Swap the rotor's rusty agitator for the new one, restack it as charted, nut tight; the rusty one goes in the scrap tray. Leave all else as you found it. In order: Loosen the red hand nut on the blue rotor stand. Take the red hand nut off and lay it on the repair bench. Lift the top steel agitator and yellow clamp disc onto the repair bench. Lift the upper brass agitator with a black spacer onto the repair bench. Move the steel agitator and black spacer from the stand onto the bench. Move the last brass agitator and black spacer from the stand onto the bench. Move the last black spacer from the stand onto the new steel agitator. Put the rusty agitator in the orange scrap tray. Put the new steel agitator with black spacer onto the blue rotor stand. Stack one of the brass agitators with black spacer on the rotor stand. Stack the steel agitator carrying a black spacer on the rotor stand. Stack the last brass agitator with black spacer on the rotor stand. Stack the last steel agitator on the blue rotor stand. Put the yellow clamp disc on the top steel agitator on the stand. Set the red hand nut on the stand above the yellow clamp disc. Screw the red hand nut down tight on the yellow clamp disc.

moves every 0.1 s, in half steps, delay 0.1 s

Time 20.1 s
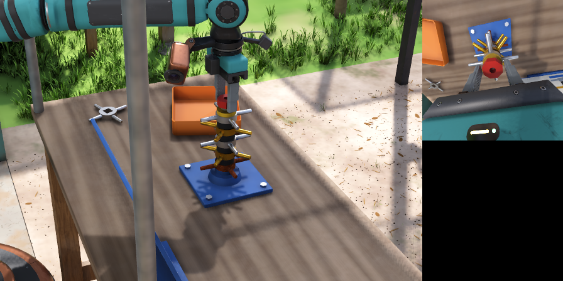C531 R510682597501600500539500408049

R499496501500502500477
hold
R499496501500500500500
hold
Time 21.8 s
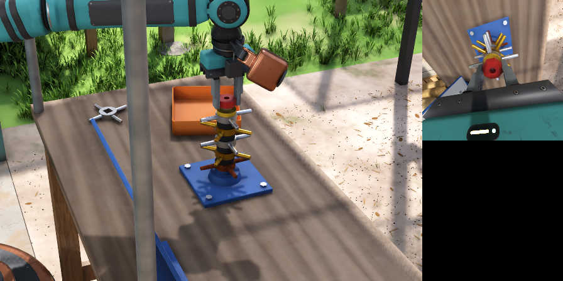C531 R510682597500600500585500553038

R496496501500350500500
R496496501500350500500
R496496501500348500500
R496496501500348500500
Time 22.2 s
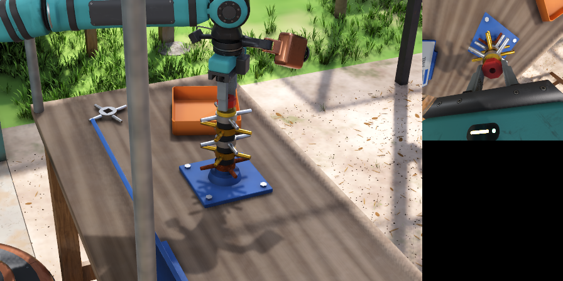C531 R510682597500600500518500598038

R496496501500350500500
R496496501500350500500
R494496500500350500500
R494496500500350500500
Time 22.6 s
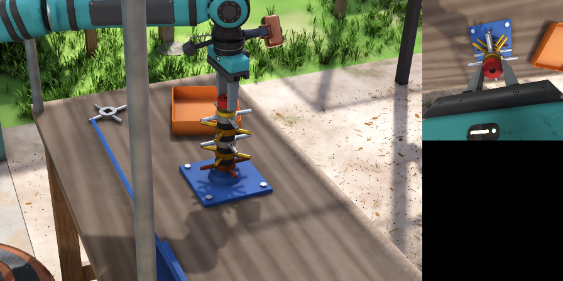C531 R510682597500600500431500572038

R494496500500350500500
R494498500500350500500
R496498501500350500500
R496498501500350500500
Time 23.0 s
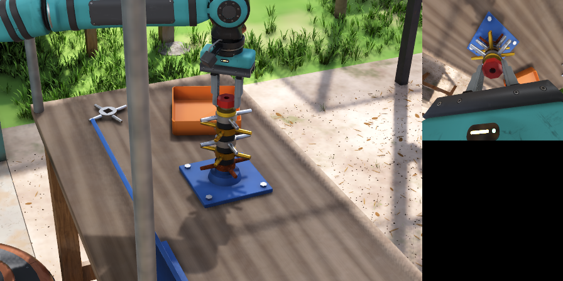C531 R510682597500600500400500508038

R496498501500350500500
R497498500500350500500
R497498500500356500500
R497498500500388500500
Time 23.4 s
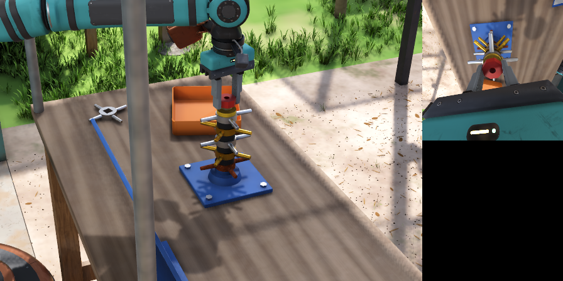C531 R510682597500600500427500431038

R497498500500428500511
R497498500500464500500
hold
hold
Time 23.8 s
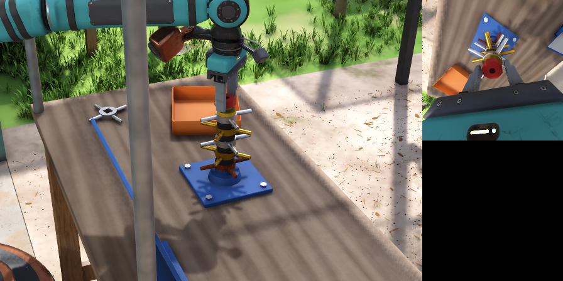C531 R510682597500600500461500408049

hold
hold
R496496501500546500500
R496496501500594500500
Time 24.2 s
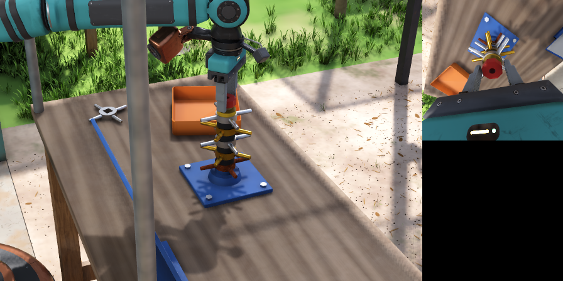C531 R510682597500600500458500409049

R496496501500630500500
R499496501500644500500
R499498501500648500500
R499498501500650500500
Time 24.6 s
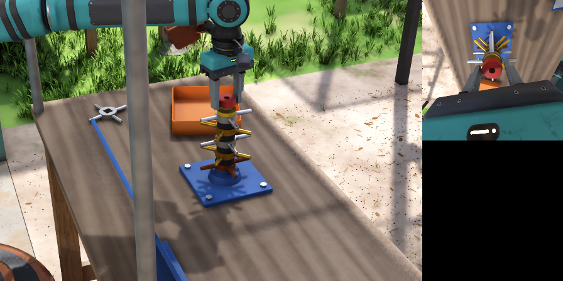C531 R510682597499600500407499463049

R496498501500650497500
R496496501500650497500
R496496501500650497500
R497496500501650499500
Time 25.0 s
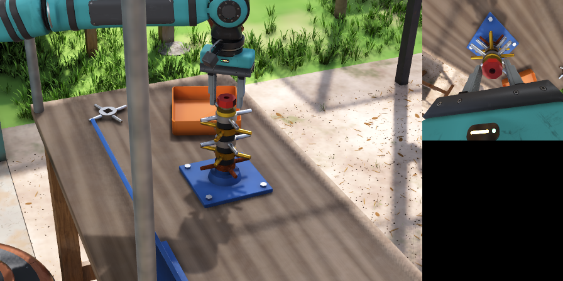C531 R510682597500600500410500544049

R499498501500650500500
R497498500499650499500
R497498503499650499500
R496496501499650499500
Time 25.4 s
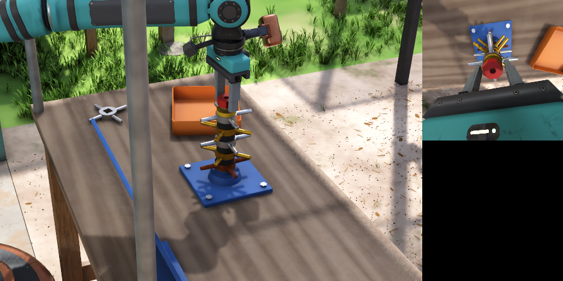C531 R510682597499600500482500598049

R496496501499650499500
R497496500499650499500
R499498501499650499500
R499498501499650499500
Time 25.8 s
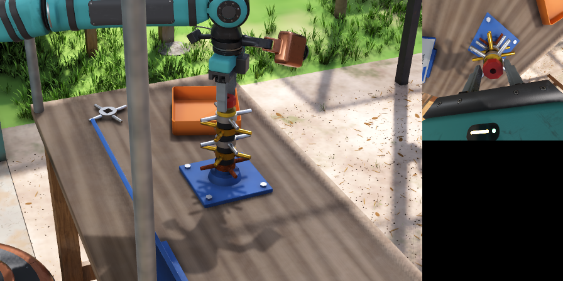C531 R510682597500600500553500585049

R497498503500650500500
R497496503500650500500
R497496500500650500500
R497496500499650501500
